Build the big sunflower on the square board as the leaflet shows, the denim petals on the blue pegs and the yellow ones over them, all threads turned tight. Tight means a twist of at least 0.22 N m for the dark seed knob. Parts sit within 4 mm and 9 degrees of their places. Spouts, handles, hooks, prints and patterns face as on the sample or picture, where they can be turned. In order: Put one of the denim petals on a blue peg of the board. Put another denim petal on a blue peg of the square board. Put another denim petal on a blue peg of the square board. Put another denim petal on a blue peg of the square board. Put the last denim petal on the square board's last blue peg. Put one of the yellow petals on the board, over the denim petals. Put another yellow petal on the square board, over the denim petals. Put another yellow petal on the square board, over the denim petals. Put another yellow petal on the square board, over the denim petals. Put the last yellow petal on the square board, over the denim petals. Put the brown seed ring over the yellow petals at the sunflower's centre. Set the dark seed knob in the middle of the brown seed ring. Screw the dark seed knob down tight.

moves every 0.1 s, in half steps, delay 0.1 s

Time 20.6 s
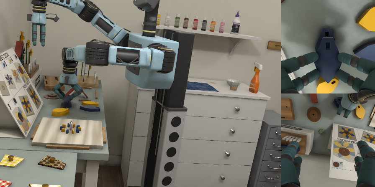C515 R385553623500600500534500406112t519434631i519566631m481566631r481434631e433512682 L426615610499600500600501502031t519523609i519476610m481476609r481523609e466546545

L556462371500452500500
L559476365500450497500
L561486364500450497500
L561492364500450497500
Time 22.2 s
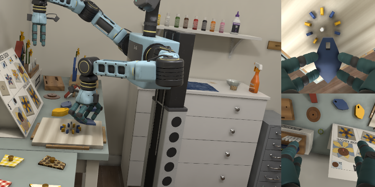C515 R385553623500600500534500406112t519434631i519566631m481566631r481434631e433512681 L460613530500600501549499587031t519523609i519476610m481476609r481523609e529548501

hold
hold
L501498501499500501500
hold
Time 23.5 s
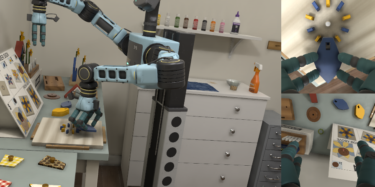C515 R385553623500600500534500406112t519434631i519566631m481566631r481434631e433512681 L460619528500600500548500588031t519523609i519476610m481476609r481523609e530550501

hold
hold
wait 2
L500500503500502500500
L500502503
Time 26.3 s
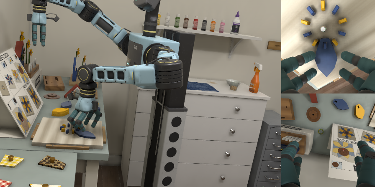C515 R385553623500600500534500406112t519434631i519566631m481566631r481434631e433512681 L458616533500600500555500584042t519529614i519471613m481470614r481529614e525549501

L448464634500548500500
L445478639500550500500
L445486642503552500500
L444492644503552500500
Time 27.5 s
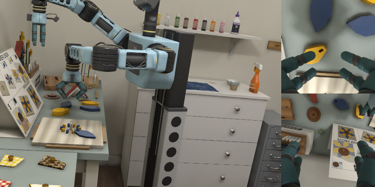C515 R385553623500600500534500406112t519434631i519566631m481566631r481434631e433512681 L432610597501600499598499518042t519529614i519471613m481470614r481529614e472549533

L460552601503538503500
L474556567501526501500
L486544534
L494528511
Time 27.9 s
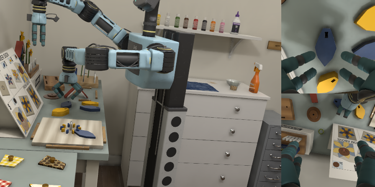C515 R385553623500600500534500406112t519434631i519566631m481566631r481434631e433512681 L424619616501600500600499494042t519529614i519471613m481470614r481529614e464554552

hold
hold
hold
hold
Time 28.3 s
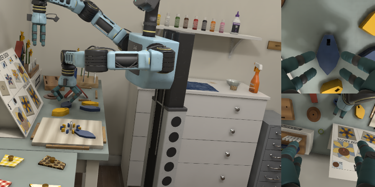C515 R385553623500600500534500406112t519434631i519566631m481566631r481434631e433512681 L423621617501600500600499493042t519529614i519471613m481470614r481529614e464555553

L503502500
L503510500500502503500
L503518500500504503500
L501524499
L501524499
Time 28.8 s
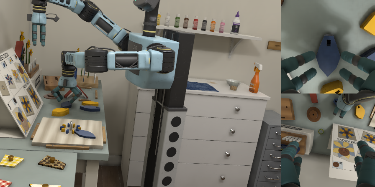C515 R385553623500600500534500406112t519434631i519566631m481566631r481434631e433512681 L423623617500600500600500492042t519529614i519471613m481470614r481529614e464555553

L501520499
L503514500t500495495i500505495m500505495r500495495
Lt500492495i500509496m500509495r500491495
Lt500492496
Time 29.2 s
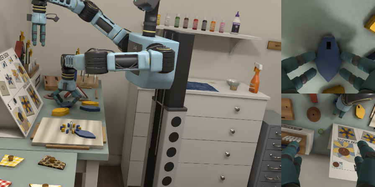C515 R385553623500600500534500406112t519434631i519566631m481566631r481434631e433512681 L423627617500600500600500492038t519527612i519473612m481472612r481527612e464557553

Lt500499500i500501500m500500501r500500501
Lt500498498i500504497m500503498r500497498
Lt500497497i500506496m500505497r500495497
Lt500496497i500507496m500506496r500494496
Lt500494497i500509496m500508496r500492496
hold
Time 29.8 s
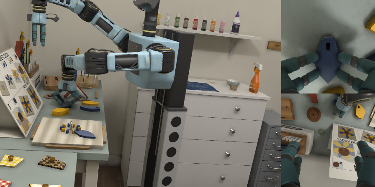C515 R385553623500600500534500406112t519434631i519566631m481566631r481434631e433512681 L423627617499600500600501492031t519523609i519476610m481476609r481523609e464557553

hold
L503482497
L506462494500496500500
L514436474500476500500
L526422453500454500500
L537426427500428500500
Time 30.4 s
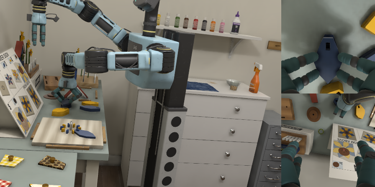C515 R385553623500600500534500406112t519434631i519566631m481566631r481434631e433512681 L424622616499600500600501495031t519523609i519476610m481476610r481523609e464555551

L546442413500412500500
L550460403501402499500
L551474402501400499500
L553482400500400497500
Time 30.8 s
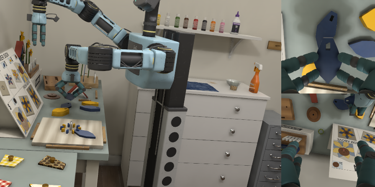C515 R385553623500600500534500406112t519434631i519566631m481566631r481434631e433512682 L430612603498600500593501538031t519523609i519476610m481476610r481523609e469550537

L553488400499398499500
L551492399499398499500
L551496399499398499500
L551500402500398497500
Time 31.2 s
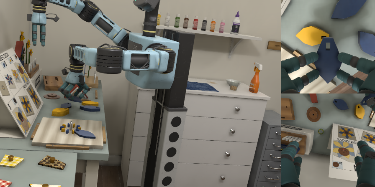C515 R385553623500600500534500406112t519434631i519566631m481566631r481434631e433512682 L438609587499600500558501581031t519523609i519476610m481476610r481523609e480548523

L551502402500398497500
L551504402500398497500
L553504400499398499500
L553506400499398499500
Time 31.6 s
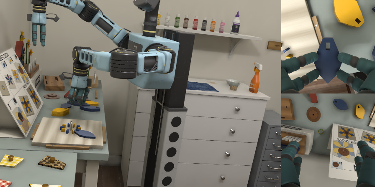C515 R385553623500600500534500406112t519434631i519566631m481566631r481434631e433512681 L447610569499600500498500600031t519523609i519476610m481476610r481523609e498549509

L553512403499400499500e598502456
L547524409499406499500e593504465
L541538420499418499500
L529548447499444499500
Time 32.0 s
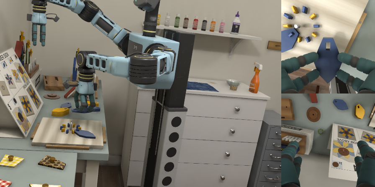C515 R385553623500600500534500406112t519434631i519566631m481566631r481434631e433512681 L454611555500600500451500587031t519523609i519476610m481476610r481523609e510549504

L518550473499470499500
L508538491
hold
hold
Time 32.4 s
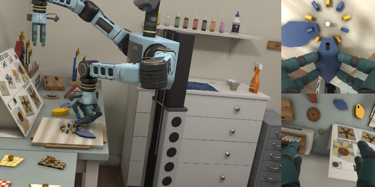C515 R385553623500600500534500406112t519434631i519566631m481566631r481434631e433512681 L458620548501600499431501572031t519523609i519476610m481476610r481523609e517552502

hold
hold
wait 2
L499498504
hold
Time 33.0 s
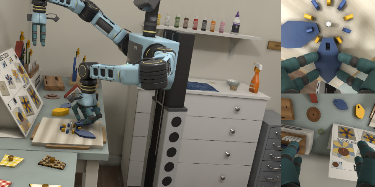C515 R385553623500600500534500406112t519434631i519566631m481566631r481434631e433512681 L458620548501600499431501572031t519523609i519476610m481476610r481523609e517552502

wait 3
L501500501
L503500500501500501500
L503502500
L503506500
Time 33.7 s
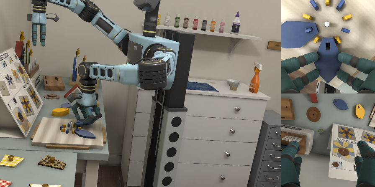C515 R385553623500600500534500406112t519434631i519566631m481566631r481434631e433512681 L457620548500600500431500572031t519523609i519476610m481476610r481523609e517552502

L503510500
L501516501
L501520501
L501520501
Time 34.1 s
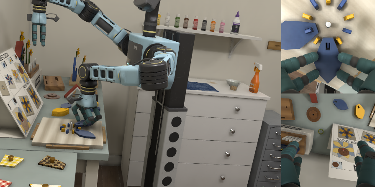C515 R385553623500600500534500406112t519434631i519566631m481566631r481434631e433512681 L457622548500600500431500572031t519523609i519476610m481476610r481523609e517553502

L501516501
hold
hold
hold
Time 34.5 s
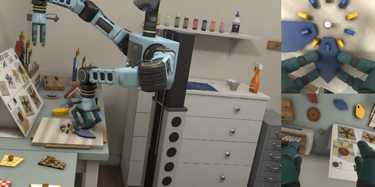C515 R385553623500600500534500406112t519434631i519566631m481566631r481434631e433512681 L457625548500600500431500572031t519523609i519476610m481476610r481523609e516554502

Lt500496498i500507497m500506497r500494497
Lt500499499i500502499m500502499r500498499
Lt500501500i500499500m500499500r500501500
Lt500502501i500498501m500498501r500502501
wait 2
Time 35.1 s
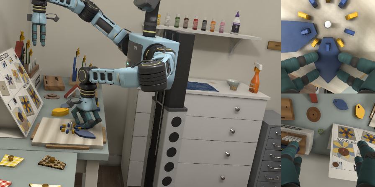C515 R385553623500600500534500406112t519434631i519566631m481566631r481434631e433512681 L457625548500600500431500572034t519525610i519475610m481475610r481525610e516554502

L501496501t500503503i500496503m500496503r500504503
L501482501t500504504i500494505m500494505r500505504
L499462507t500504503i500495503
L488440530500492500500i500498502m500497502
L472428557500482500500i500500499m500500499
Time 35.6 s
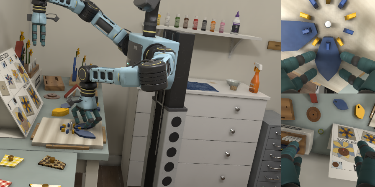C515 R385553623500600500534500406112t519434631i519566631m481566631r481434631e433512681 L457621549500600500431500572042t519529613i519470614m481470614r481529613e516553502

L457434590500474500500m500501499
L448450611500466500500
L441468624500464500500
L439480628501462501500
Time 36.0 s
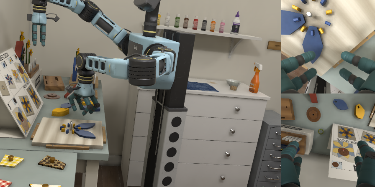C515 R385553623500600500534500406112t519434631i519566631m481566631r481434631e433512681 L450611562500600499421500561042t519529613i519471613m481471614r481529614e499550508

L439488631501460501500i500499500
L439494631501460501500
L438500632501460501500
L438506632501460501500
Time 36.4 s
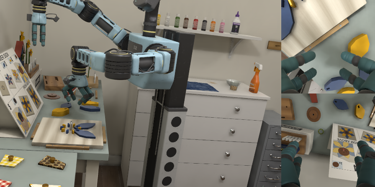C515 R385553623500600500534500406112t519434631i519566631m481566631r481434631e433512681 L440610583500600499409501542042t519529613i519471613m481471614r481529614e480551522

L439514631501460501500
L441524627501462501500
L445542617501464501500
L452558604501468504500
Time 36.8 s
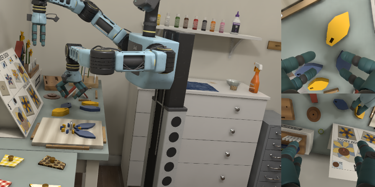C515 R385553623500600500534500406112t519434631i519566631m481566631r481434631e433512681 L431611602501600499403501524042t519529613i519471613m481471614r481530614e470552537

L466564573501476504500
L479558544
L492540517
hold
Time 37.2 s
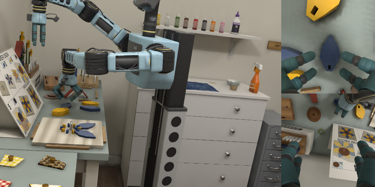C515 R385553623500600500534500406112t519434631i519566631m481566631r481434631e433512681 L424621616501600499400501509042t519529613i519471613m481471614r481530614e464557552

L501508499
hold
hold
hold
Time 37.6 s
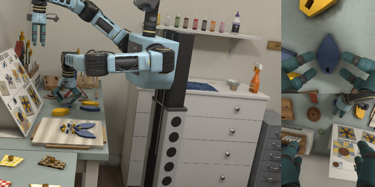C515 R385553623500600500534500406112t519434631i519566631m481566631r481434631e433512681 L423623617500600500400500509042t519529613i519471613m481471614r481530614e464559553

L503504500
L503514500500504500500
L503522500
L503526500500504500500
L503524500
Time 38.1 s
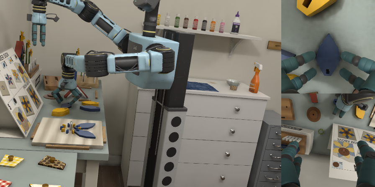C515 R385553623500600500534500406112t519434631i519566631m481566631r481434631e433512681 L424626617500600500401500510042t519529613i519471613m481471614r481530614e464560553

L501518499
L501512499t500491496i500509496m500509495r500491495
hold
Lm500508496r500492496
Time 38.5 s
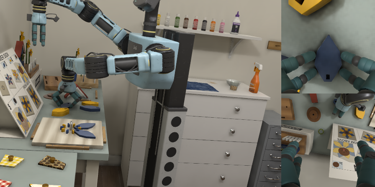C515 R385553623500600500534500406112t519434631i519566631m481566631r481434631e433512681 L423629617500600500401500511040t519528613i519472613m481472613r481528613e464561553

Lt500502501i500499500m500499501r500501501
Lt500501500i500501500m500501500r500500501
Lt500500499i500503500m500503500r500498500
Lt500493496i500509495m500509495r500492495
Li500509495r500491495
Li500509495
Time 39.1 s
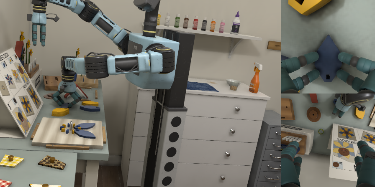C515 R385553623500600500534500406112t519434631i519566631m481566631r481434631e433512681 L423629617500600500401500511031t519523610i519477610m481477610r481523610e464561553

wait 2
L501492499m500509495
L501474499
L504448484
L509422462
L518412430500502500500
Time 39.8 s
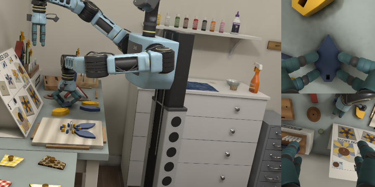C515 R384553623500600500534500406112t519434631i519566631m481566631r481434631e433512681 L423624616500600500401500511031t519523610i519477610m481477610r481523610e465558551

L523422399
L525440377
L528458362499504499500
L529474358
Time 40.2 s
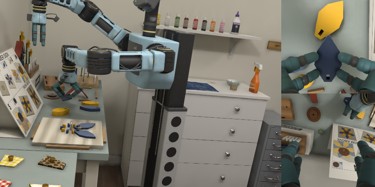C515 R385553623500600500534500406112t519434631i519566631m481566631r481434631e433512681 L426612600499600500401499512031t519523610i519477610m481477610r481523610e471553534

L531484357499504499500
L531492354
L531496354499502499500
L531498354499502499500
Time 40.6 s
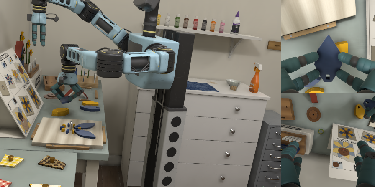C515 R385553623500600500534500406112t519434631i519566631m481566631r481434631e433512681 L431609577499600500401499513031t519523610i519477610m481477610r481523610e484552518

L531500354499504499500
L531500354
L532502355499504499500
L531504357
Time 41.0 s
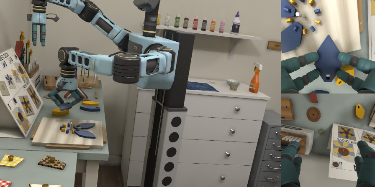C515 R385553623500600500534500406112t519434631i519566631m481566631r481434631e433512681 L435609556499600501401499515031t519523610i519477610m481477610r481523610e496552510

L531506357
L529516361499502499500
L528530371
L523544399499502499500
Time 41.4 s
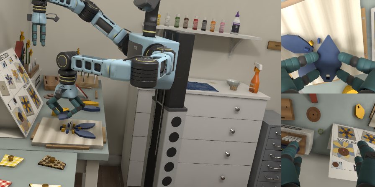C515 R385553623500600500534500406112t519434631i519566631m481566631r481434631e433512681 L440611533500600501401500516031t519523610i519477610m481477610r481523610e511552504

L515552439
L505546474
L503530494
L501512501499500501500
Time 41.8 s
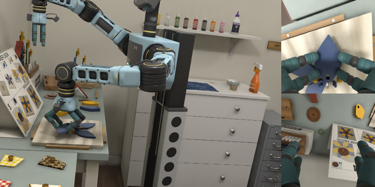C515 R385553623500600500534500406112t519434631i519566631m481566631r481434631e433512681 L442618520501600501402501517031t519523610i519477610m481477610r481523610e516554502

hold
hold
hold
hold
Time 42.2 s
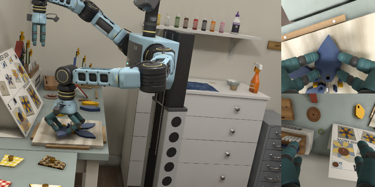C515 R385553623500600500534500406112t519434631i519566631m481566631r481434631e433512681 L442620520500600500401500517031t519523610i519477610m481477610r481523610e517555502

L500498503
L500500503499502501500
L500504503
L500508503
L501512504
L501516501
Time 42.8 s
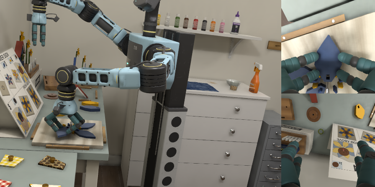C515 R385553623500600500534500406112t519434631i519566631m481566631r481434631e433512681 L442621520500600500402500518031t519523610i519477610m481477610r481523610e516555502

L501518501
L501518501
hold
hold
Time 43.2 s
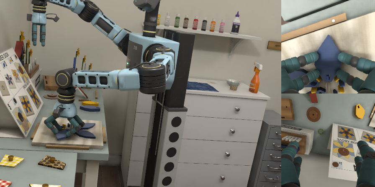C515 R385553623500600500534500406112t519434631i519566631m481566631r481434631e433512681 L442624520500600500402500518031t519523610i519477610m481477610r481523610e516556502

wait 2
Lt500495497i500507496m500507496r500494496
Lt500498499i500502499m500502499r500498499
Lt500501500i500499500m500499500r500501500
Lt500502500i500497500m500497500r500503500
